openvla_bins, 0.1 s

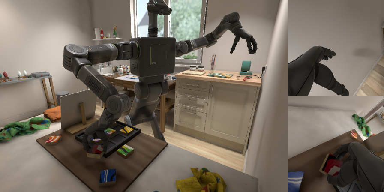R -193 214 609, 2 95 31, -98 -4 18, 52, tips 15 13 124, 24 80 125, 6 80 125, -10 40 58, -21 40 53. L 589 -268 903, 2 95 31, -49 -26 83, 96, tips 15 12 123, 21 -106 124, 4 -106 125, -13 -107 122, -28 -104 102. Base. Camera 470, -2 -95 -31

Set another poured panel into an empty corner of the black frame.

129 125 136 127 103 120 98 128 130 128 128 127 128 128 127 128 128 128 128 128 128 128 128 128 128 128 128 128 255 128 128 128 128 128 128 128 128 128 128 128 128 128 128 128 128 128 128
